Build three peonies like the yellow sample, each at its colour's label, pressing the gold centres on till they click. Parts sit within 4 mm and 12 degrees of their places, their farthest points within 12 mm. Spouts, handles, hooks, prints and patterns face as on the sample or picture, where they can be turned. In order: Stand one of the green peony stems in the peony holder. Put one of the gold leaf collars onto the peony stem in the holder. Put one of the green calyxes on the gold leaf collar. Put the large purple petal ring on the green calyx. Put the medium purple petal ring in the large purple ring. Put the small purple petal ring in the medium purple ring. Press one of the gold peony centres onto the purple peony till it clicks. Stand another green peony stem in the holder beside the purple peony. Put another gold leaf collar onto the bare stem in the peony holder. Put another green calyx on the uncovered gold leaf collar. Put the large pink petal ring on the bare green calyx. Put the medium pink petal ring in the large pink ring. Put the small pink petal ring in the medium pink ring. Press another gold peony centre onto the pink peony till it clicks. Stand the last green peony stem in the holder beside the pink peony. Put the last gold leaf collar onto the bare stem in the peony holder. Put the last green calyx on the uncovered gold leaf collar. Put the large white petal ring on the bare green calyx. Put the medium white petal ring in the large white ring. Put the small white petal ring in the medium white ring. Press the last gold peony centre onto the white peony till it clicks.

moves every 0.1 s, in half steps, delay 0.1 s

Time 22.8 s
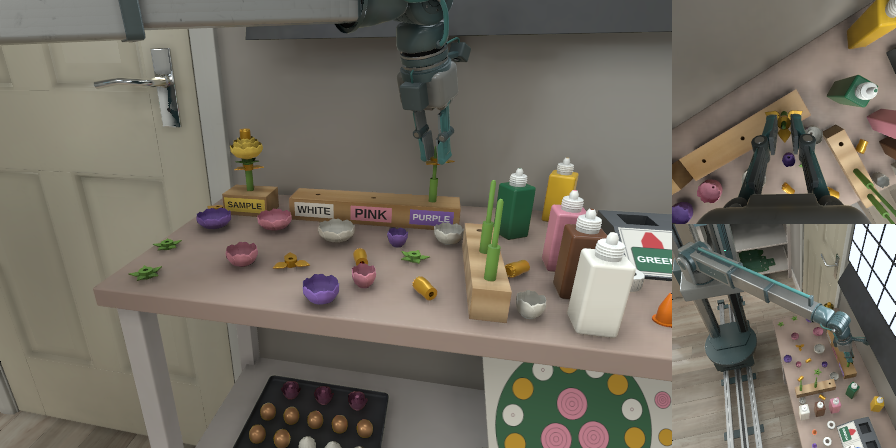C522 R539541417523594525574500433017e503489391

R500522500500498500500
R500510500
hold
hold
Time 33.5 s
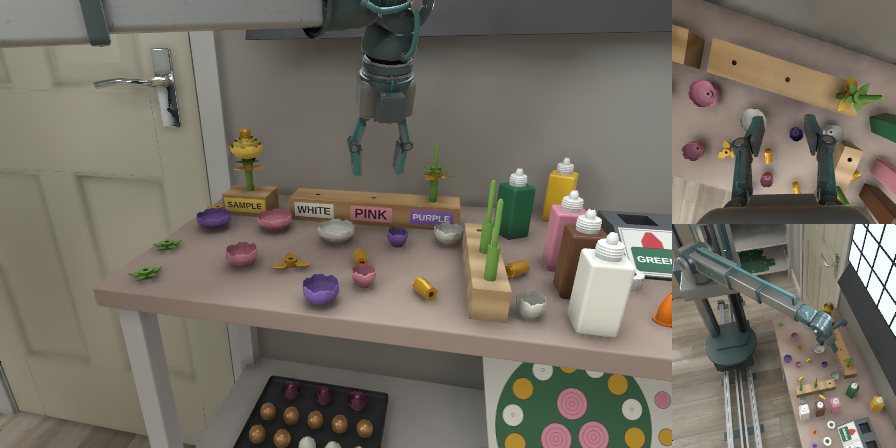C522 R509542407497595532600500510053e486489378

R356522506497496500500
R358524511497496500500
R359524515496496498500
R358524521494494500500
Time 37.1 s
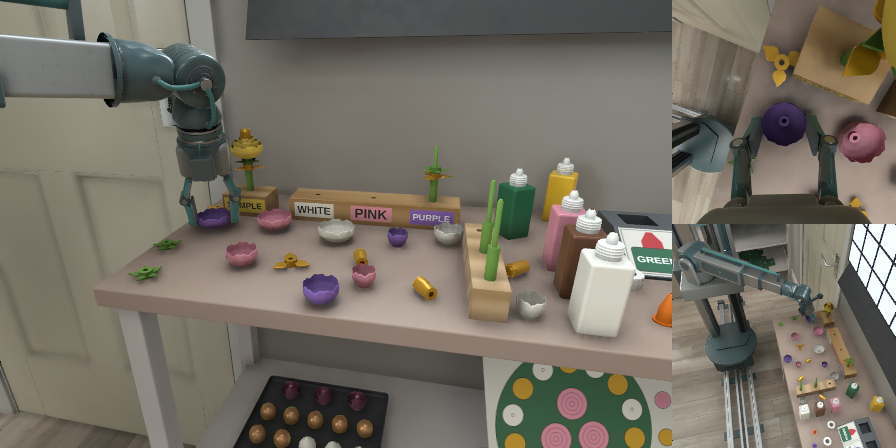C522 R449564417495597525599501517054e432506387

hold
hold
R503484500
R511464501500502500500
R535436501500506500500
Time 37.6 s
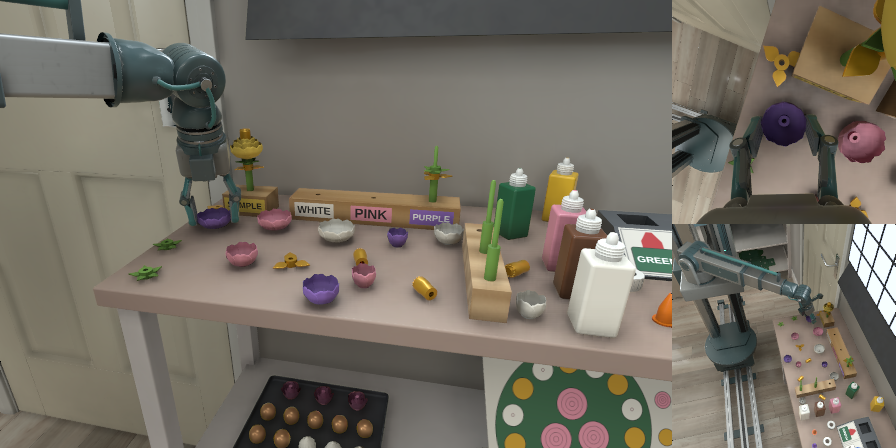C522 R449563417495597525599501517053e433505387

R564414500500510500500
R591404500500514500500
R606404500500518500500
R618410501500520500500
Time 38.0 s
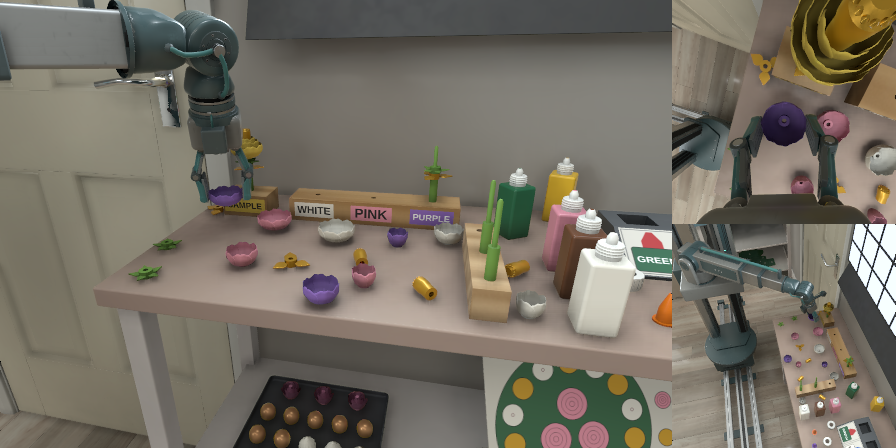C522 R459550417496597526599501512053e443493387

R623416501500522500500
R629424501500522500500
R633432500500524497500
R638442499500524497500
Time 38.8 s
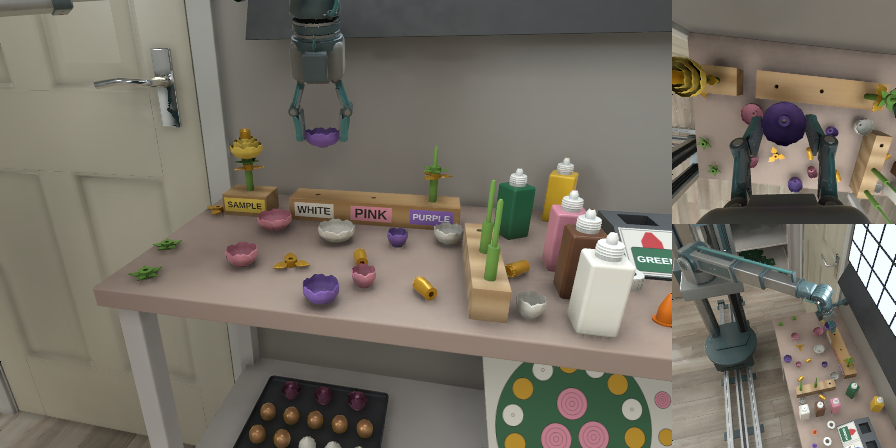C522 R500529417503597526599501487053e480476390

R649488500499526498500
R646498500500526500500
R640504499502524499500
R619508499502520499500
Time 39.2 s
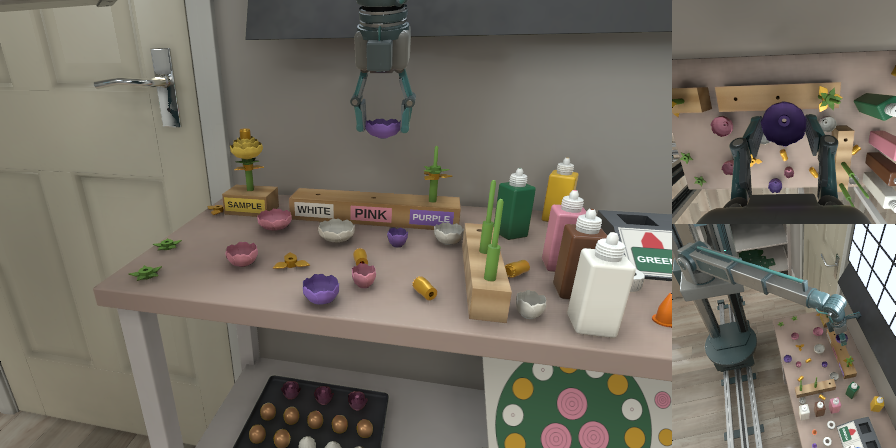C522 R523527417506597525596501473053e500475392

R591508500502516499500
R558506500
R534504499499506498500
hold
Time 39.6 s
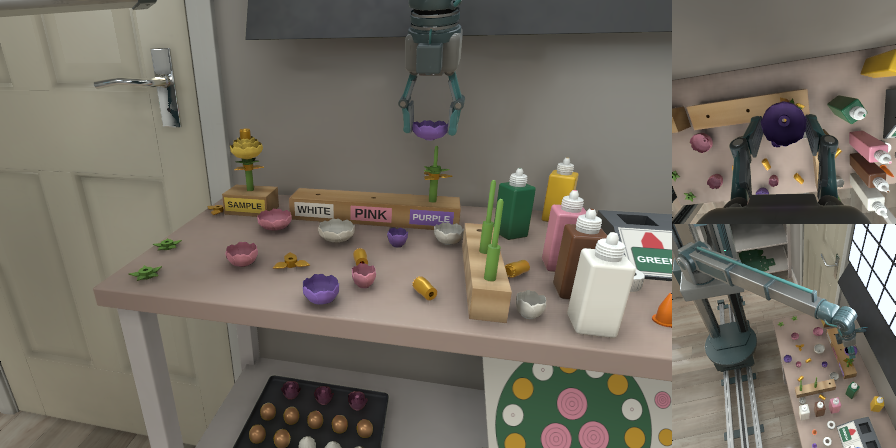C522 R538528417509597525594500465053e511476392

hold
hold
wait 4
R500508500
R500518500
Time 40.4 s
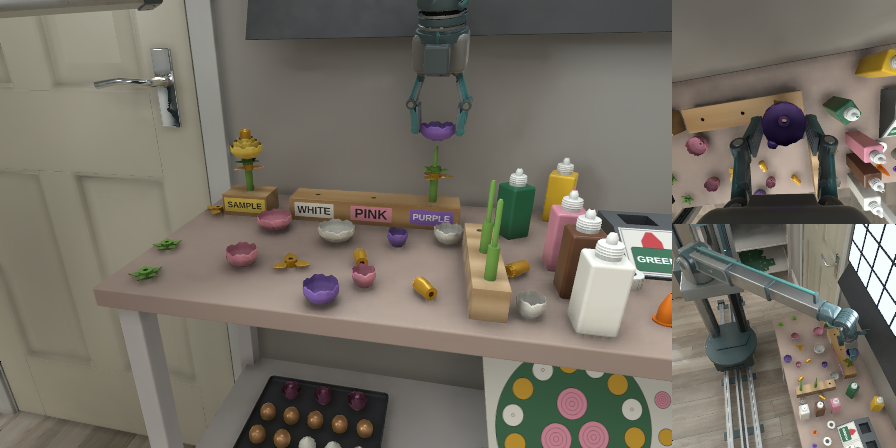C522 R539529417509597524593500464053e511476393

R500532500
R500542500
R500546500
R500546500
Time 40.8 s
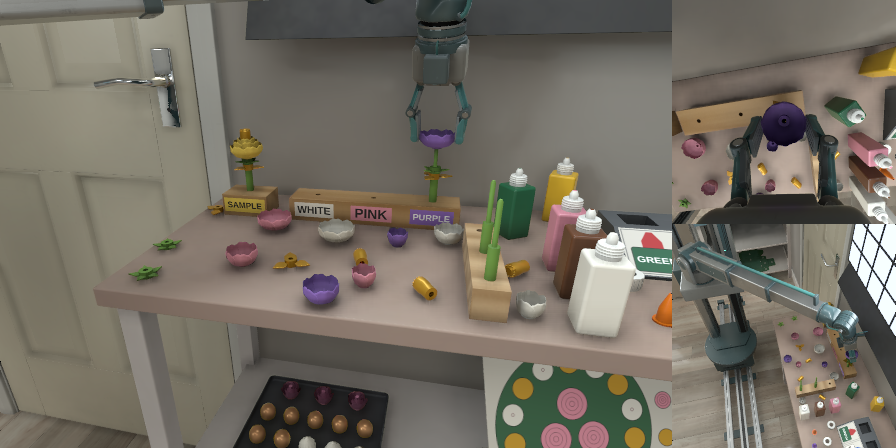C522 R539533417509597524593500464053e511481393

R500536500
R500524500
hold
R500504500
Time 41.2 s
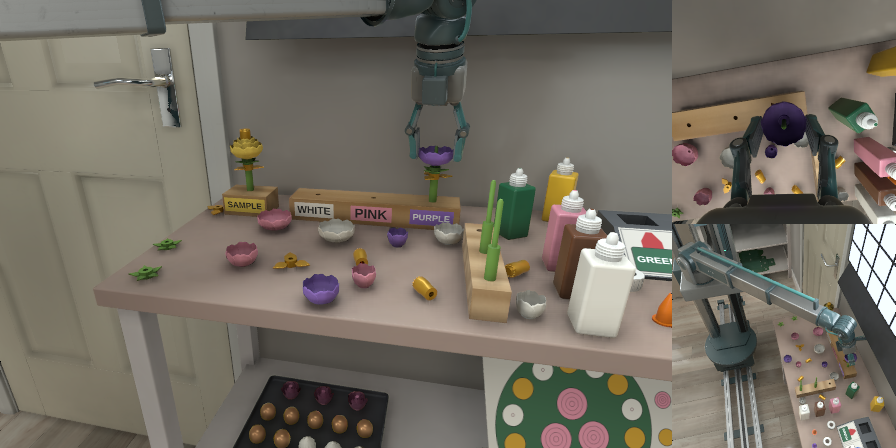C522 R539539417509597524593500464053e511485393

hold
hold
R500502500500502500510
hold
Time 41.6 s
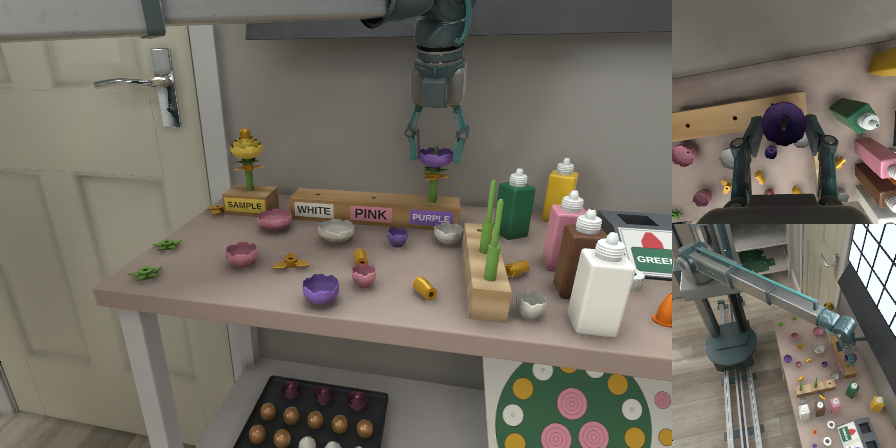C522 R539539417509597524593500464053e511485393

hold
hold
hold
hold
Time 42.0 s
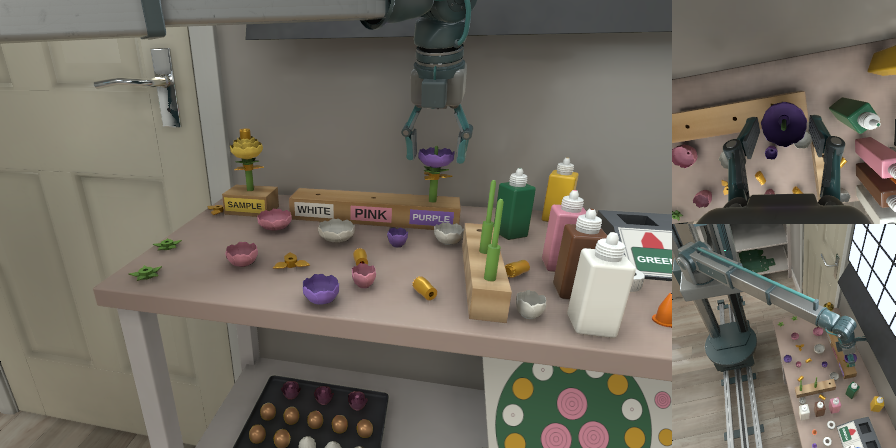C522 R539539417510597524593500464064e511485393

R499490498
R497474497
R480464480501498502500
R451468453503498500500
R423484424503496500500
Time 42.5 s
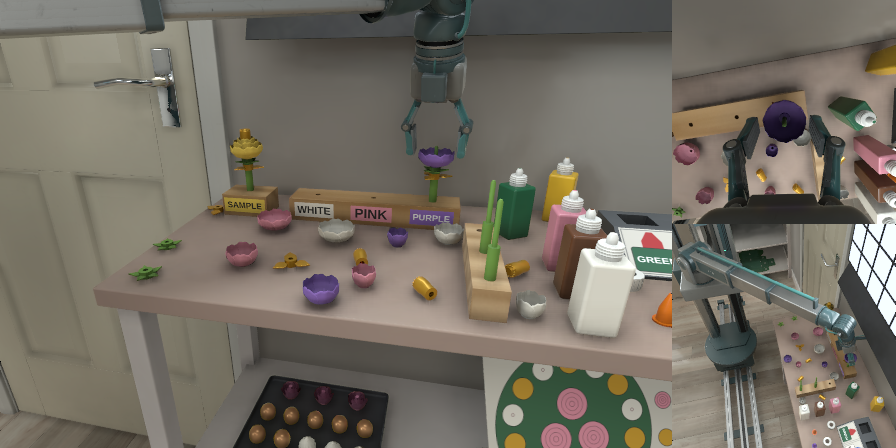C522 R537536416509597524593500464064e509482390

R404502406504496499500
R399516397504496499500
R399526394504496499500
R402530392504494499489
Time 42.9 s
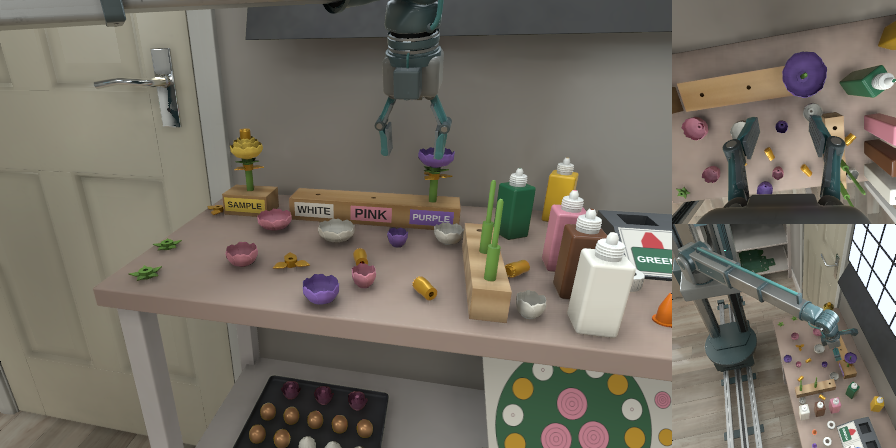C522 R523536402509596526594500466064e493483374

R405534389
R408536386504494499500
R414536384504494499500
R420538381504492499500
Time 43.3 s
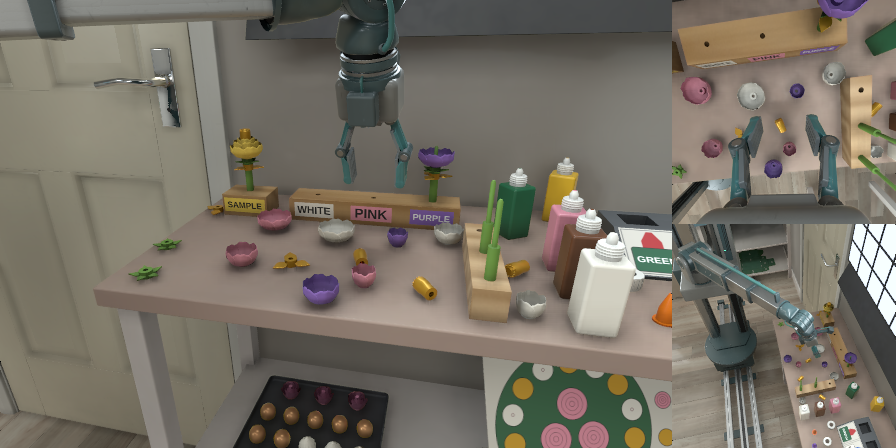C522 R508541384509595529595500469053e478488357

R425540382504492499500
R438540392504494499500
R452534409504496499500
R469524434
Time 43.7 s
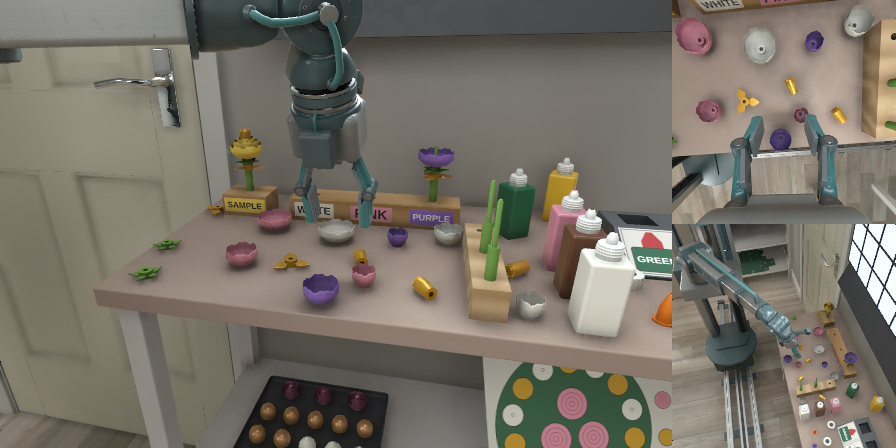C522 R497547366509594532596500472053e467494340

R481516461502498499500
R491508478500498500500
hold
hold
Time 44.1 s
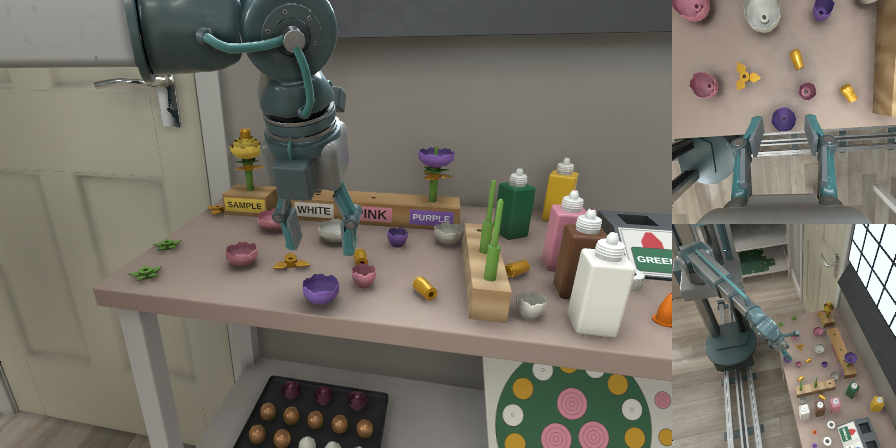C522 R494550360509594533596500473053e465496335

hold
hold
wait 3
R500518500
R500538500
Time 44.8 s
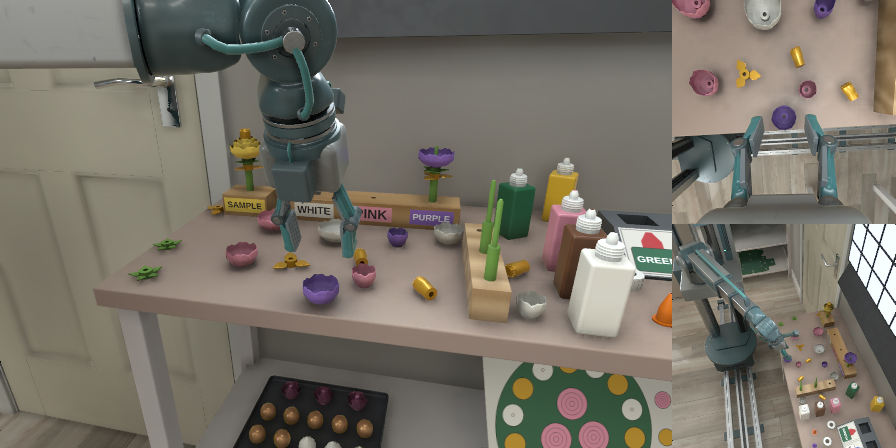C522 R494550359509594533596500474053e465496335

R500556500
R498562501
R498552501
R500534500
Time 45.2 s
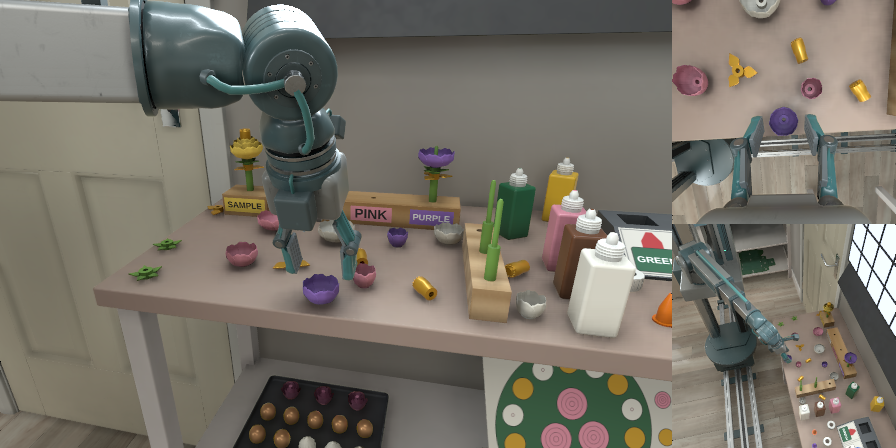C522 R494559360509594533596500474053e465503335

hold
hold
R500502500
hold
hold
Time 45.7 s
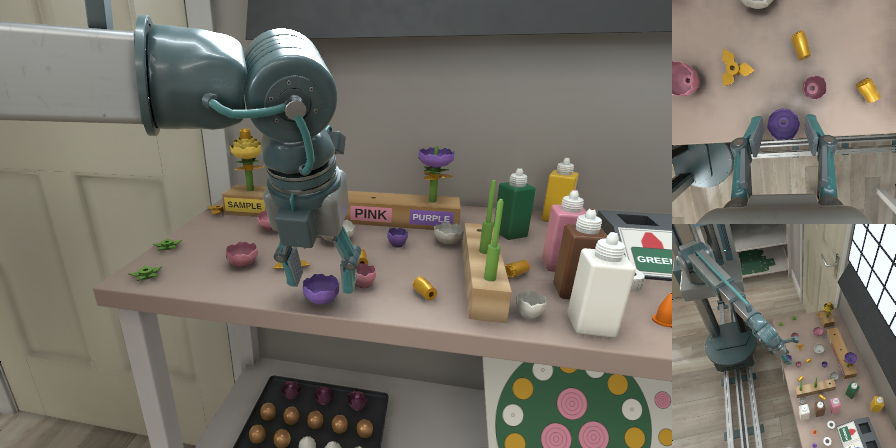C522 R494561360509594533596500474053e465505335

R500500500500500500483
hold
hold
hold
hold
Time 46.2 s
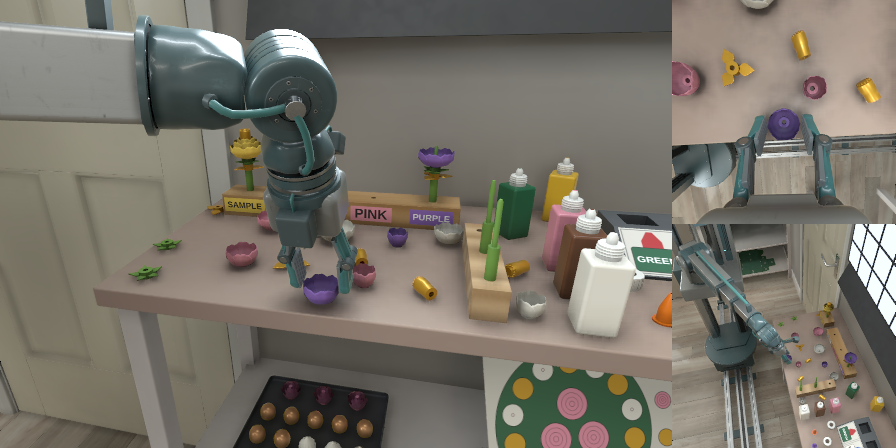C522 R494561360509594533596500474043e465505335

hold
hold
R500500500500500500490
hold
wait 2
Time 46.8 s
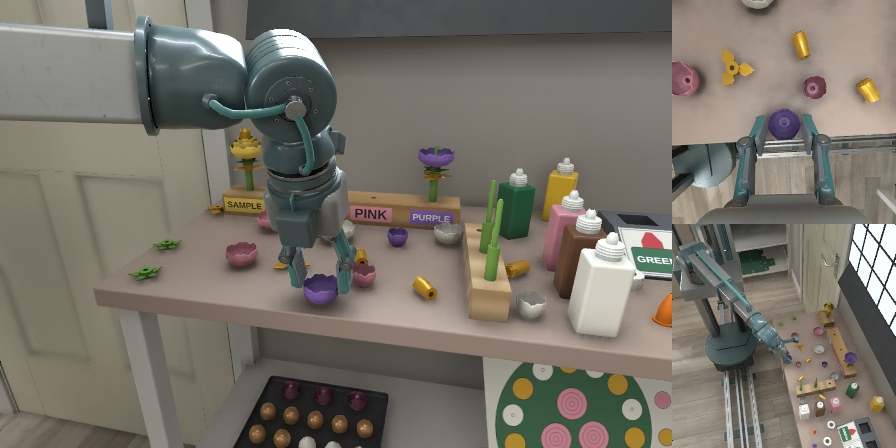C522 R494561360509594533596500474042e465505335

hold
R503486503
R508468509
R526446530500498500500
R546432550500496500500
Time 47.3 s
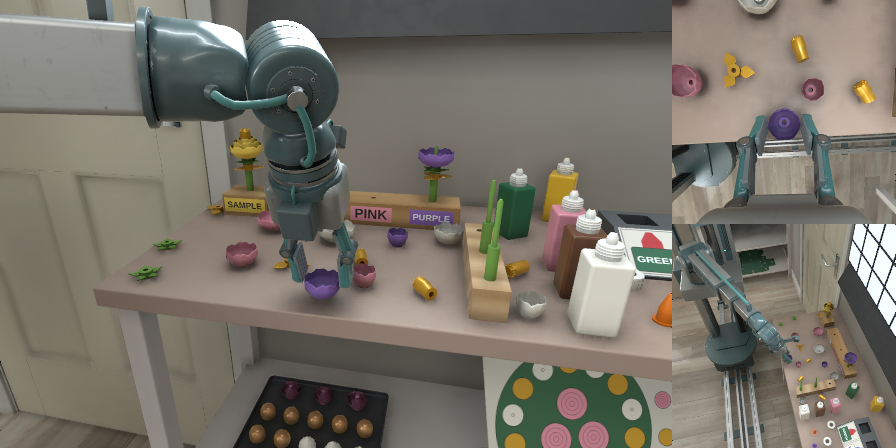C522 R495557361509594533596500474042e466502336

R566428572
R578430583500494500500
R583434589
R586436592500494500500
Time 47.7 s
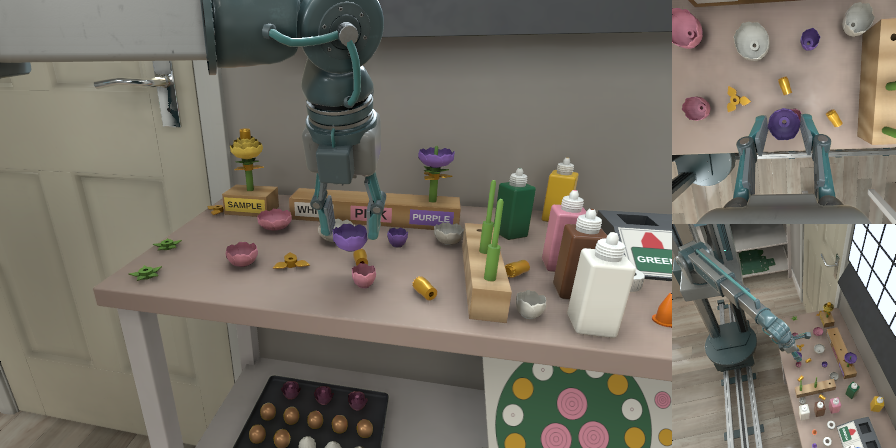C522 R506546373508594533597500476042e478493347

R586436592
R587436594502494499500
R587438594502494499500
R586438595502494499500
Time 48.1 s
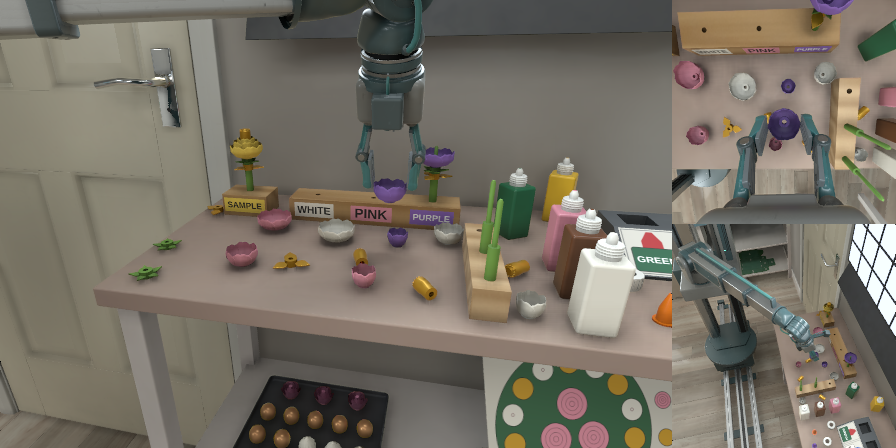C522 R520536387507594533598500479042e492484360

R584442599
R581448602500496500500
R574458608500496500500
R562470610
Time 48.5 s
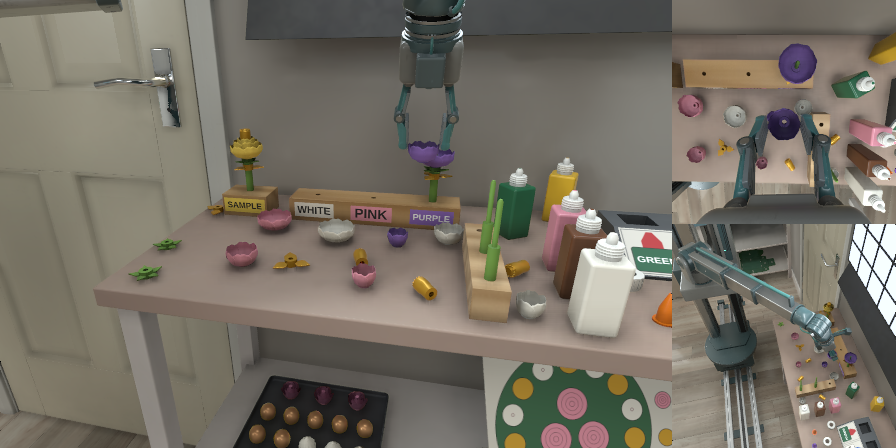C522 R533528403506594533598500482042e506476374

R546484595
R529494576
R517500549
R507502529
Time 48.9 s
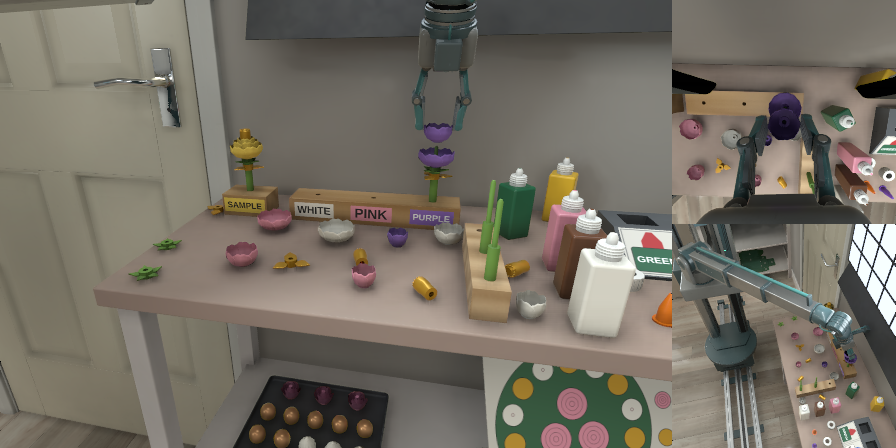C522 R539526416506594533598500482042e513475387

hold
hold
hold
hold
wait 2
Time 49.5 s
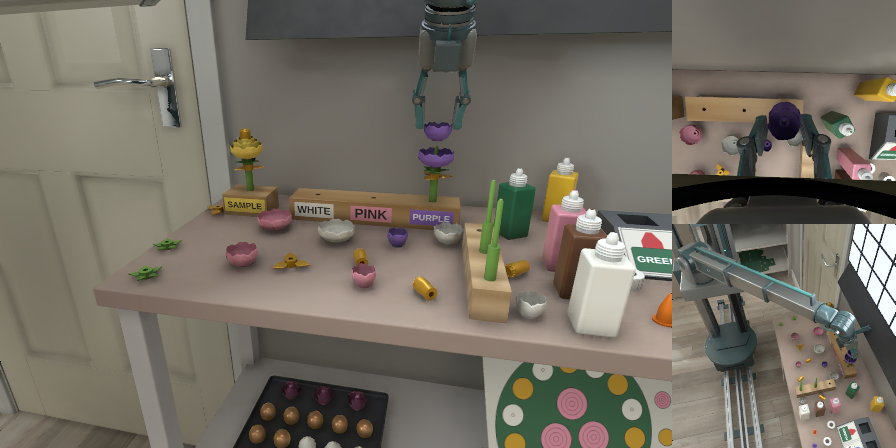C522 R539526418506594534598500482042e513475388

hold
R501506502
R501514502500498500500
R501526502
R500534500
R500538500
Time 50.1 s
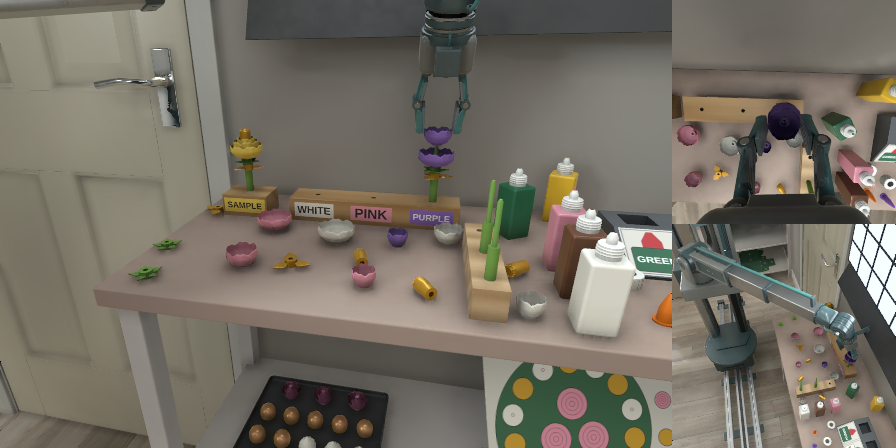C522 R539529418506594534599500483042e513478388

R500536500
R500526500
R500518500
hold
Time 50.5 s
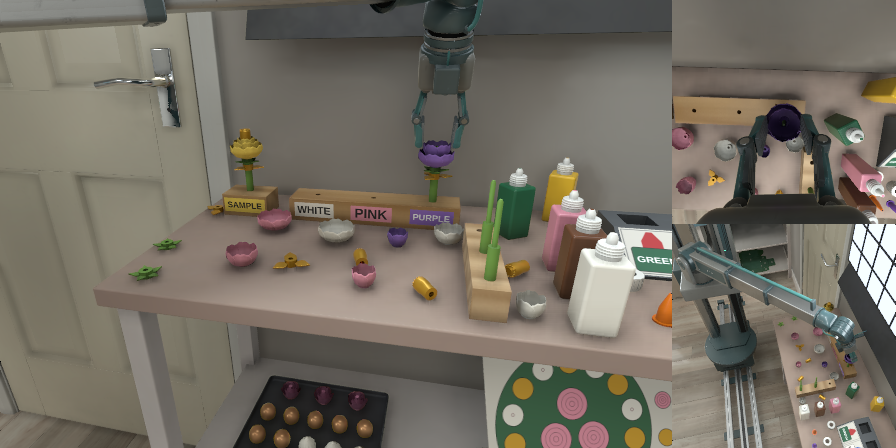C522 R539534418506594534599500483042e513482388

hold
hold
hold
R500500500500500500510
hold
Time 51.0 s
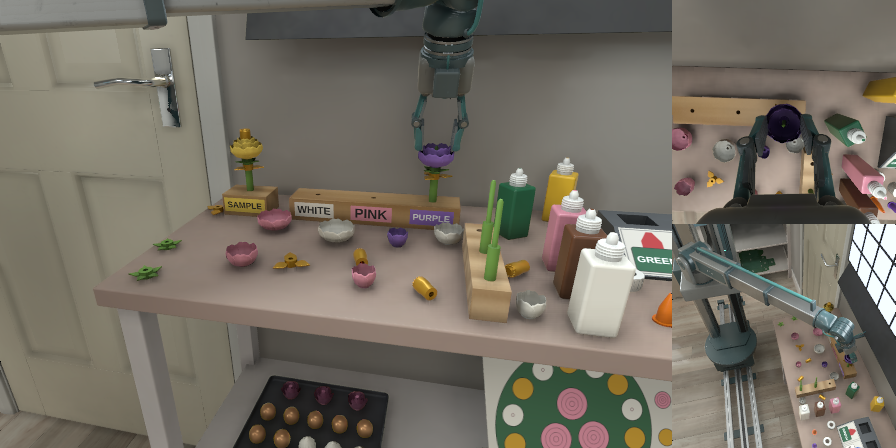C522 R539534418506594534599500483043e513482388

hold
hold
R500498497
R498492489
R493486474
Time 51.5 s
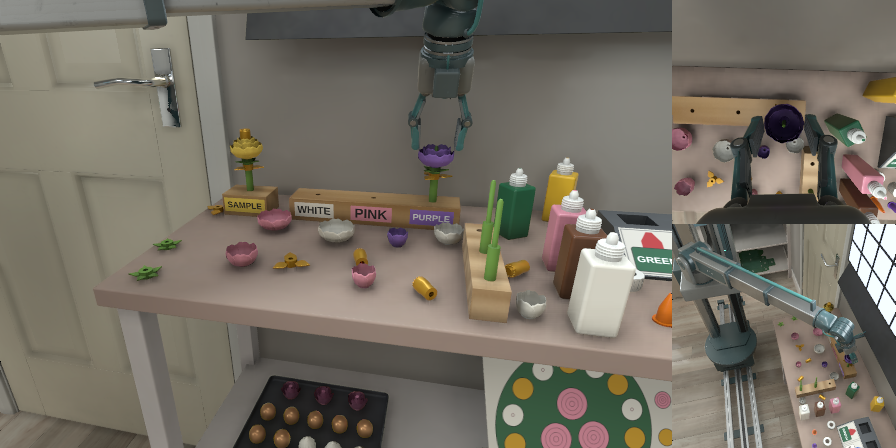C522 R539534418506594534599500483053e513482388

R476488449500502500500
R457498426500506500500
R437522417500508500500
R426544419500510500500
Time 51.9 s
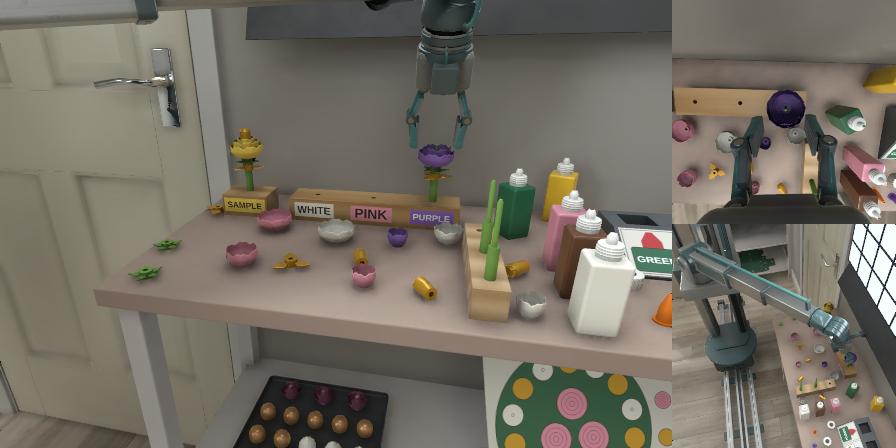C522 R535533410506594534598500482053e507481379

R428566430500510500500
R434576443500508500487
R454572460500506500500
R472560477
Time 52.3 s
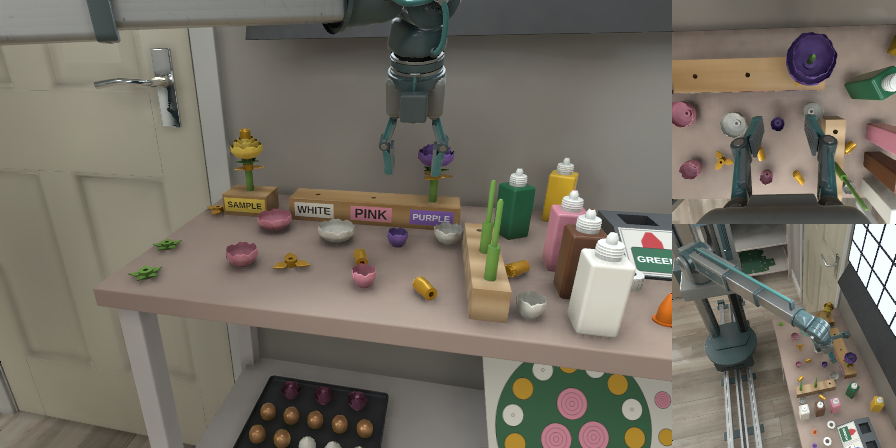C522 R524543399508594533597500477052e496491370

R488542489
R496526495
hold
hold
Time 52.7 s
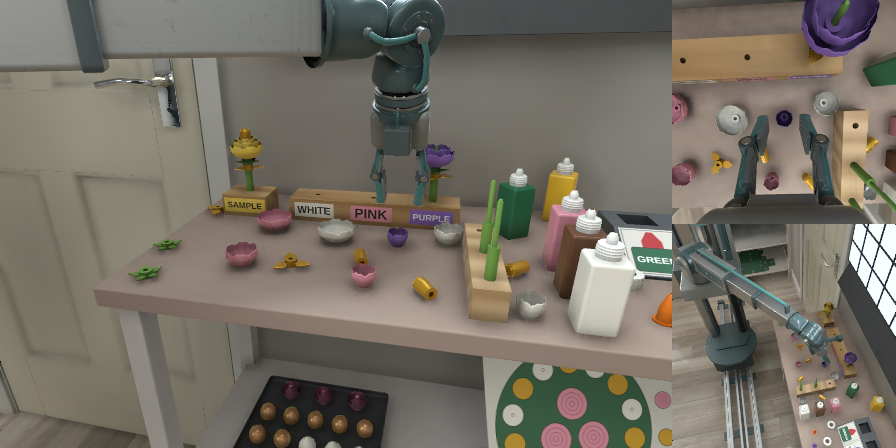C522 R522549397508594533597500476040e494496369

hold
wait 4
R500518500
R500536500
R500556500
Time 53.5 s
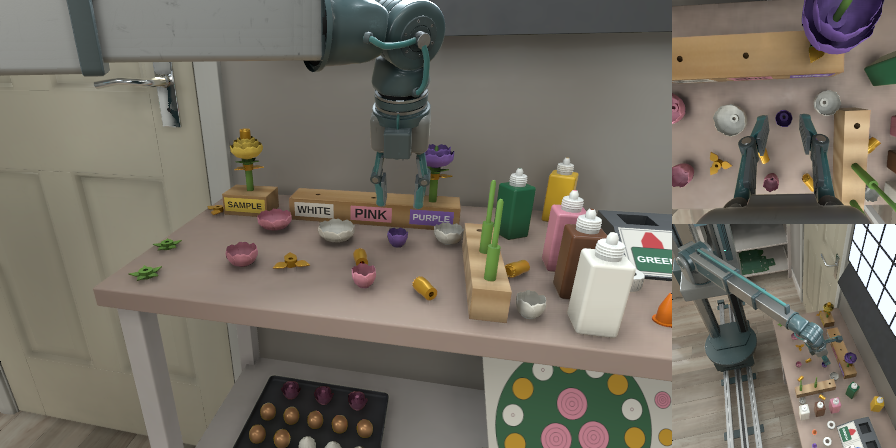C522 R522551397508594533597500476040e494498369

R500562500
R497552500
R500534500
hold
